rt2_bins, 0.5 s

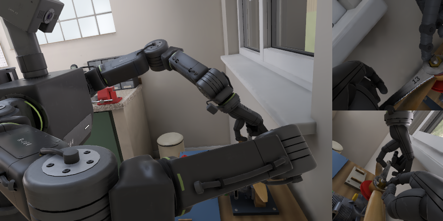R 599 -140 120, -2 33 -94, 30 90 31, 0, tips 27 65 79, 25 92 102, 4 34 54, -8 32 49, -18 31 46. L 617 -10 123, 0 0 -100, -96 29 0, 10, tips 13 -25 88, 14 -58 91, 5 -36 62, -8 -34 55, -18 -32 50. Base. Camera 450 -599 448, -9 94 -31, 99 5 -15

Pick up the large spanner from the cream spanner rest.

0 128 127 128 128 128 128 255 128 128 128 128 129 128 128 128 128 128 128 128 128 128 128 126 124 129 128 128 128 215 128 133 131 128 128 128 128 128 128 128 128 128 128 128 128 128 128 128
